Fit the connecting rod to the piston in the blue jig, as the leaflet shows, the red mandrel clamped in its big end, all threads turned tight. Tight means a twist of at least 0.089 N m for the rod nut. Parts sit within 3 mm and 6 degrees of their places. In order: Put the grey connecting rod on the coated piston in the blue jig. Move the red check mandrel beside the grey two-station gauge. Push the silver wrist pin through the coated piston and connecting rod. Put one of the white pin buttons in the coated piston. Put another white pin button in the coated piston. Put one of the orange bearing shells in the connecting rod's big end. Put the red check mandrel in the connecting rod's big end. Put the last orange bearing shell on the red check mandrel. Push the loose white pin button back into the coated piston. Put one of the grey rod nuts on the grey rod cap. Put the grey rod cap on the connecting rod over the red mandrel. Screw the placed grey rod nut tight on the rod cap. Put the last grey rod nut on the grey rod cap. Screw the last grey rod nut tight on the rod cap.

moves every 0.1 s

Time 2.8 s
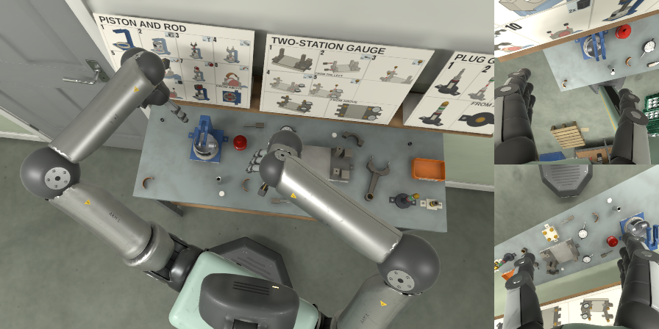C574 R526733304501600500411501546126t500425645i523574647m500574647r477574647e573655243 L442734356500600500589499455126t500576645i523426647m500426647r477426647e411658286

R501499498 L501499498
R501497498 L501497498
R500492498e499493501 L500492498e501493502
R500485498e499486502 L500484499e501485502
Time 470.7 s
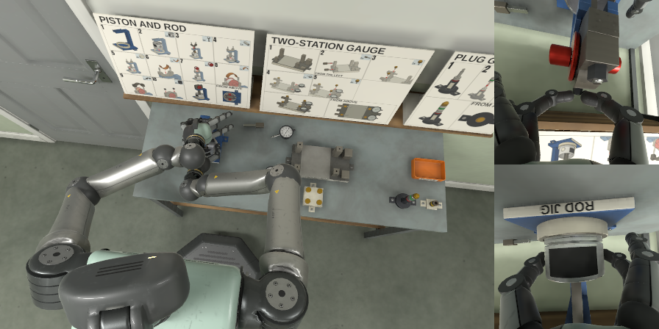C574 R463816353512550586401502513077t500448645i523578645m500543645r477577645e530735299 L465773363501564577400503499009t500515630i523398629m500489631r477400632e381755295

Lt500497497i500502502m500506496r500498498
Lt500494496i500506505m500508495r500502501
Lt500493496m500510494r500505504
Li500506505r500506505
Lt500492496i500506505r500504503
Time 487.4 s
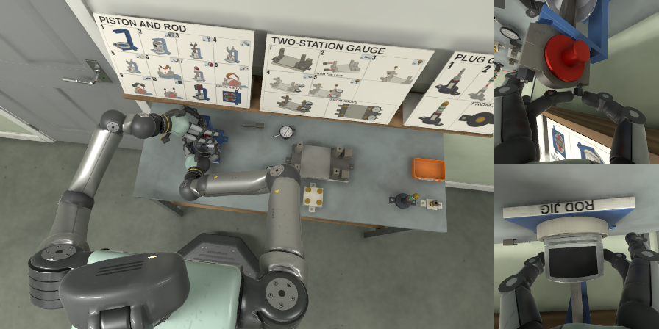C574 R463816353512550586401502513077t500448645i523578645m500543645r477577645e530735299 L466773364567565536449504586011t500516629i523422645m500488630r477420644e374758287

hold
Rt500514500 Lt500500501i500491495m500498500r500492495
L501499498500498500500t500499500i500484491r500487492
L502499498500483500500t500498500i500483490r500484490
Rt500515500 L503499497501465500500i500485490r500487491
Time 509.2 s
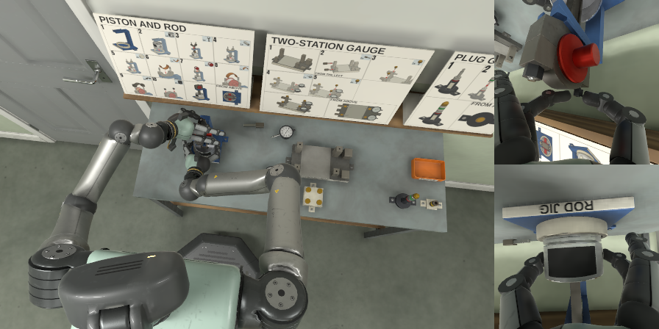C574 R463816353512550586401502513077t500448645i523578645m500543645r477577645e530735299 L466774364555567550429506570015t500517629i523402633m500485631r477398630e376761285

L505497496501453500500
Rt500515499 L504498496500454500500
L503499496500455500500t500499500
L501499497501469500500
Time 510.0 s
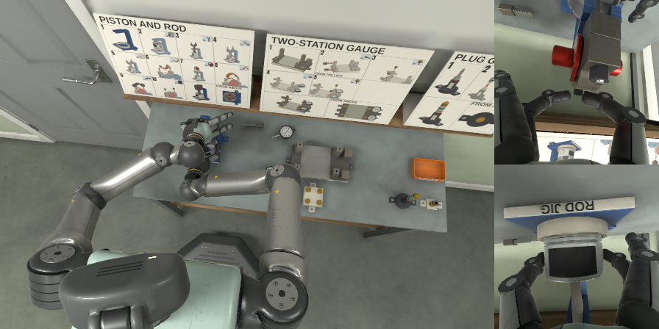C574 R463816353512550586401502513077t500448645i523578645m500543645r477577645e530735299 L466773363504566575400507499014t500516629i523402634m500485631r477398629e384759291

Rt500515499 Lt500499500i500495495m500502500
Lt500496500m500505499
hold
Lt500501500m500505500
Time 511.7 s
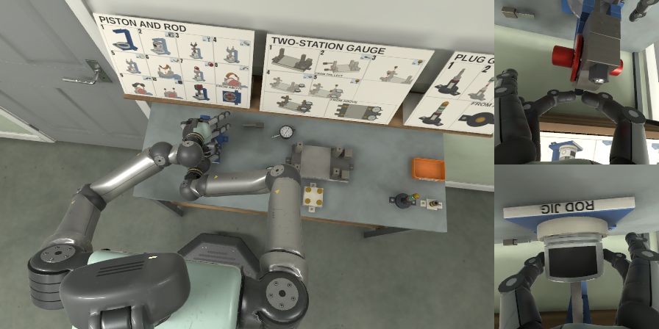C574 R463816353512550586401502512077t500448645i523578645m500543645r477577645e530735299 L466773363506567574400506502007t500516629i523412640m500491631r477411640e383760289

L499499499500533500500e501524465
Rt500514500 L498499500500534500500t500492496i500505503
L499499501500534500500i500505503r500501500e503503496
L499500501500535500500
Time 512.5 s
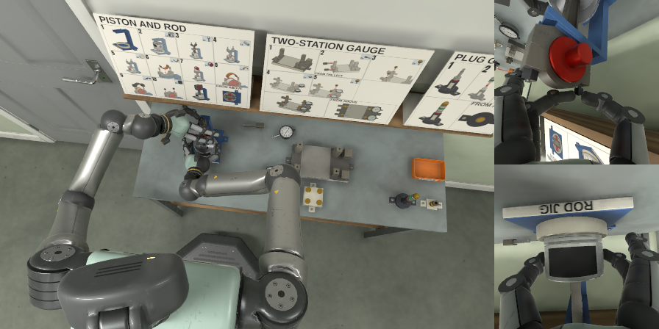C574 R463816353512550586401502513077t500448645i523578645m500543645r477577645e530735299 L465773363566566536448506585007t500515629i523421645m500491631r477415642e374758288

Rt500514500 L502500500500502501500i500502500r500505503
R501499498 Lr500505502
L502500500500500500500
Rt500515499 Lt500495497m500509494r500502501
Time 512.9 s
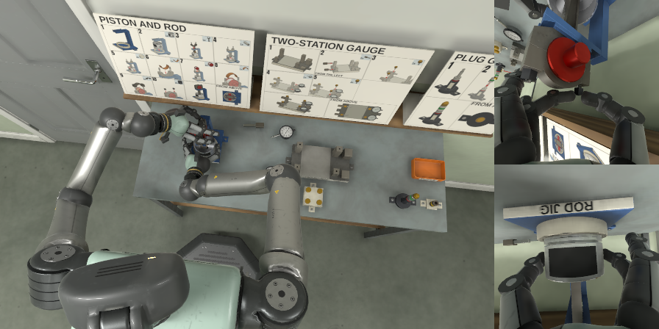C574 R463816353512550586401502513077t500448645i523578645m500543645r477577645e530735299 L465773363566566534449506586007t500515629i523423645m500491631r477421645e373757289

Lt500498499m500504498r500498499
Lt500501500i500499500m500500501r500497499
Rt500514500 Lm500499500
Lt500502500
Lm500498500
Rt500515500 Lt500504500m500497500
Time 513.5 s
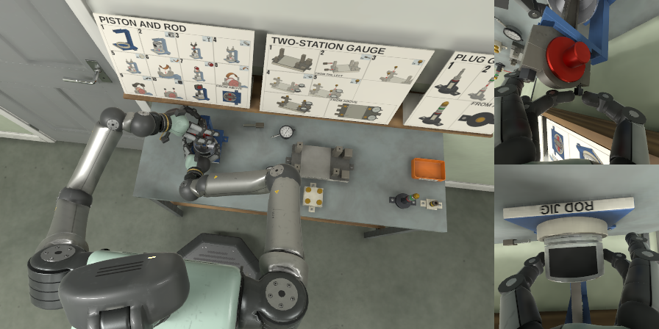C574 R463816353512550586401502513077t500448645i523578645m500543645r477577645e530735299 L466773363567566534449506586010t500517629i523422645m500490631r477419644e373757289

Lm500496500
Rt500515499 Lt500502500m500496500
Lt500499500i500495497r500495497
Lt500498500i500487493r500487492
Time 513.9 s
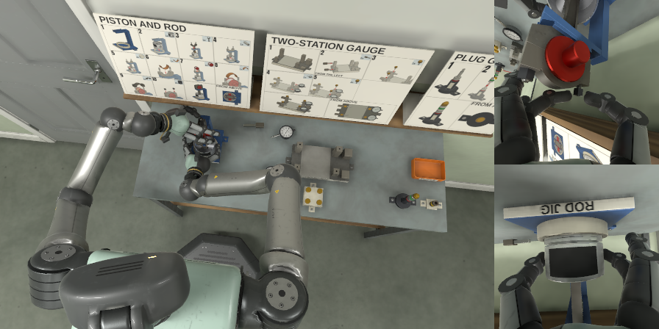C574 R463816353512550586401502513077t500448645i523578645m500543645r477577645e530735299 L466774364566566534449506586016t500519629i523421644m500485631r477418643e374757289

Rt500514500 Li500486492r500486492
L501499498500498500500t500498500i500483489r500487491
L502499497500483500500i500487491r500490492
Rt500515499 L503499497500465500500r500493494
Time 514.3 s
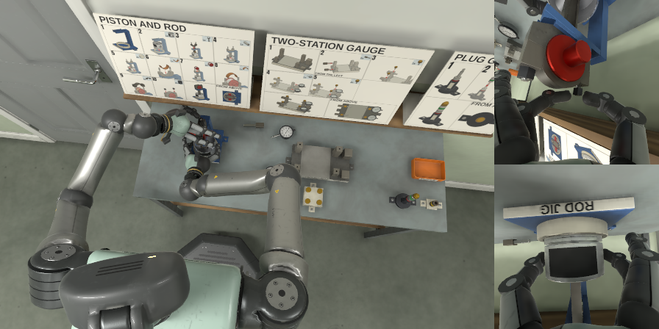C574 R463816353512550586401502512077t500448645i523578645m500543645r477577645e530735299 L466774364563567541441507580015t500517629i523403634m500485631r477403634e374758287

L504498496501455500500i500495496r500495496
L505497497501453500500
L504498497500453500500
L503500496500455500500
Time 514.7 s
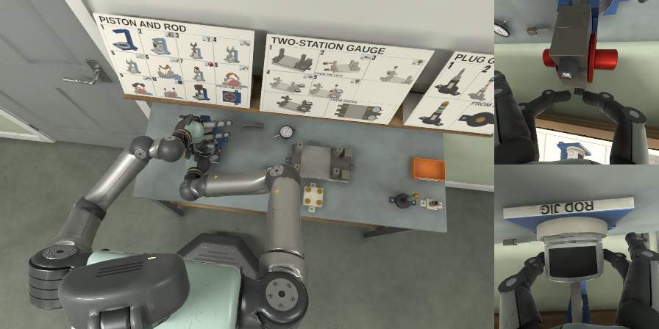C574 R463816353512550586401502512077t500448645i523578645m500543645r477577645e530735299 L466773364529566569406507533015t500517629i523399631m500485631r477397629e382764284

Rt500514500 L501500496500471501500i500498498
L500499498501488501500
hold
hold
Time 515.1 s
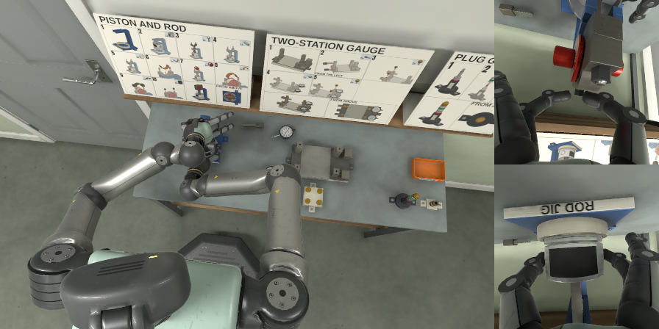C574 R463816353512550586401502512077t500448645i523578645m500543645r477577645e530735299 L466774363503567574400507499015t500517629i523399631m500485631r477398629e384759291

Rt500515499
Lt500498500m500502500
Lt500495500m500506500
hold
Rt500514500 Lt500501500m500506500
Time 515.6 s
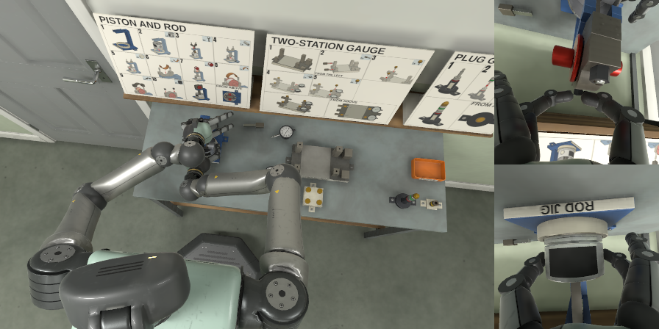C574 R463816353512550586401502512077t500448645i523578645m500543645r477577645e530735299 L466773363503567575400507499009t500515630i523400631m500489631r477398629e384759291

Lm500506499
Lt500499498m500503498
Lt500495498i500500499m500504497r500502501
Rt500515499 Li500502501r500503503
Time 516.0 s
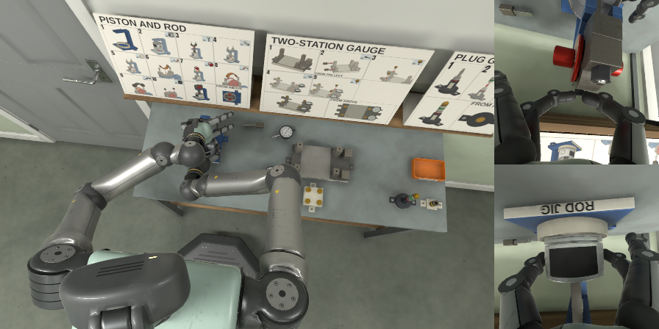C574 R463816353512550586401502513077t500448645i523578645m500543645r477577645e530735299 L466773363503567575400507499007t500516629i523400631m500491631r477398630e384759291

Lt500494498i500503502m500505497r500504504
Li500502502m500507496r500506505
Rt500514500 Lt500494497i500501501
Li500501500m500509495r500505504
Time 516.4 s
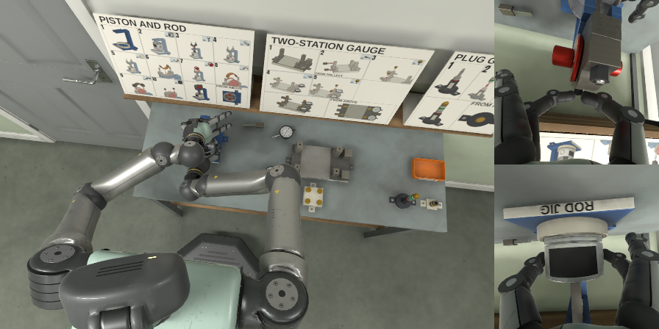C574 R463816353512550586401502513077t500448645i523578645m500543645r477577645e530735299 L466773363503567575400507499007t500515629i523406637m500490631r477404635e384759291

L501499499500503500500i500501501m500509494r500502501
Rt500515500 L500499499500515500500t500493496i500502502m500510494r500501501
Rt500515499 L500499499500528500500i500506504m500511494r500502501e494520470
L499499500500534500500i500504503r500504503e506524466
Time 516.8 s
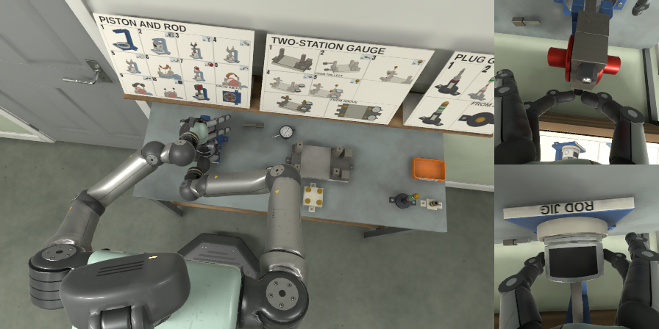C574 R463816353512550586401502513077t500448645i523578645m500543645r477577645e530735299 L466773363519567572402506520007t500515629i523409639m500491631r477408638e382764284

L499499500500534500500e510514480
Rt500514500 L500499501500534500500
L500500501500534500500r500501500
L500500501499535500500e473473528
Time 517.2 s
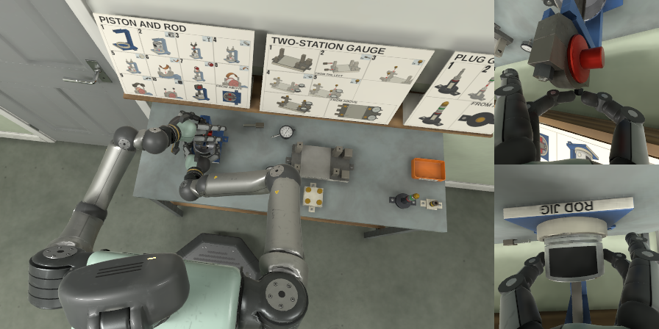C574 R463816353512550586401502513077t500448645i523578645m500543645r477577645e530735299 L466773363552566553425506566007t500515629i523411640m500491631r477412641e381765281

L500500501499533500500e468464534
Rt500515499 L500500501499520500500
L501500500500507500500
hold
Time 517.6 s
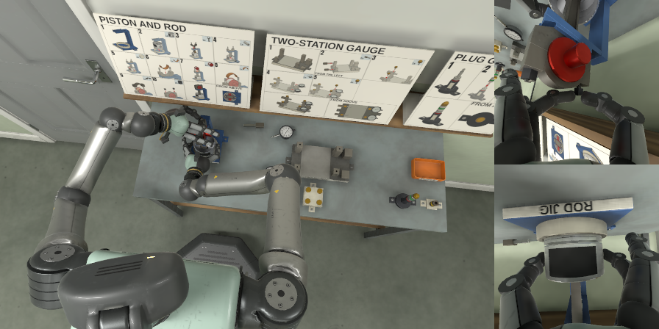C574 R463816353512550586401502513077t500448645i523578645m500543645r477577645e530735299 L465773363566566534449507586007t500515629i523411640m500491631r477416643e372756290

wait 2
Rt500514500 Lt500494497m500508495r500496497
Lt500498499m500503498r500498499
Lt500501500m500499500r500499500
hold
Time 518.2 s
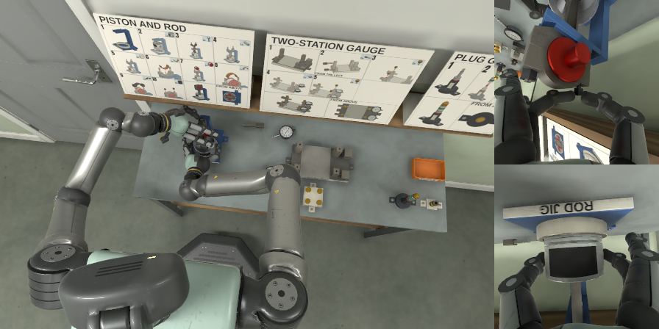C574 R463816353512550586401502513077t500448645i523578645m500543645r477577645e530735299 L465773363567566534450507586007t500515629i523411640m500490631r477416643e372756290

Lt500502500m500499500
Rt500515499 L502499500m500498500
Lt500504500i500498498m500495500r500497498
Lt500504500m500495500
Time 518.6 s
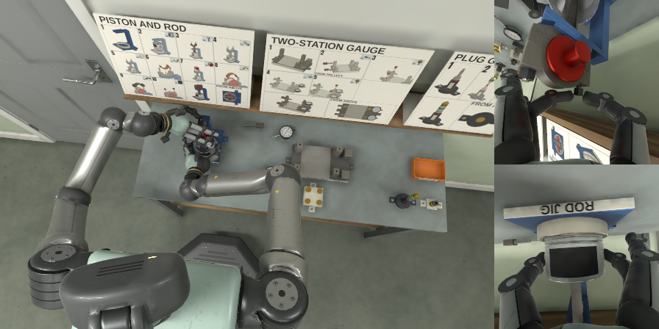C574 R463816353512550586401502513077t500448645i523578645m500543645r477577645e530735299 L466773363567566534449507586011t500517629i523411640m500488631r477416643e373756290

Lt500502500i500496497r500495497
Rt500514500 Lt500499500r500490493
Lt500498500i500488491r500490493
Lt500498500i500491493r500490493
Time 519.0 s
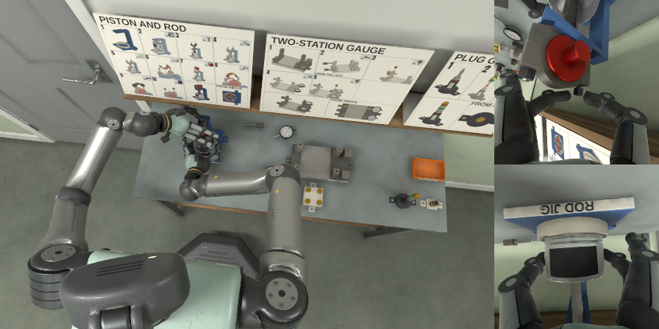C574 R463816353512550586401502513077t500448645i523578645m500543645r477577645e530735299 L466773363566566534449507586016t500518629i523408638m500484631r477407637e373756290

L501499498500497500500t500498500
L502500498500481501500m500501500
L503500497500463501500i500496497r500495495
L504498495500455500500i500490491r500496496
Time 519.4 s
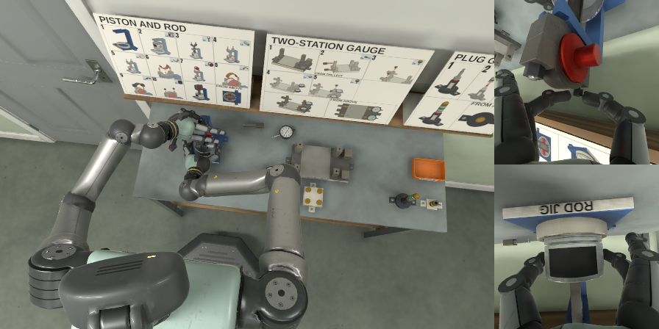C574 R463816353512550586401502513077t500448645i523578645m500543645r477577645e530735299 L466774364554567551427507568014t500517629i523406637m500485631r477401632e375760286

L504497496501454500500
Rt500515499 L505498497501453500500i500493494
L504499496500456500500i500496496
L501500496500473500500i500496496
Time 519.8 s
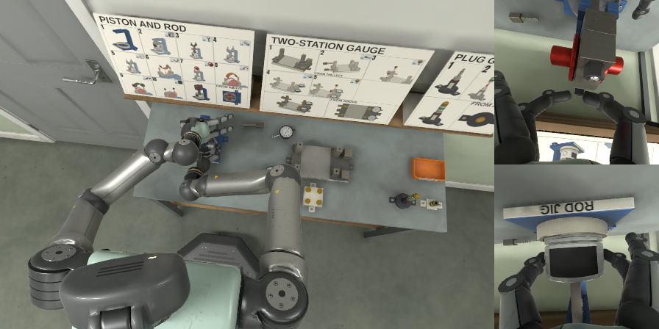C574 R463816353512550586401502513077t500448645i523578645m500543645r477577645e530735299 L466773363507567574400508503014t500517629i523399631m500485631r477398629e385762288

L500499498501489501500i500498498
Rt500514500
hold
hold
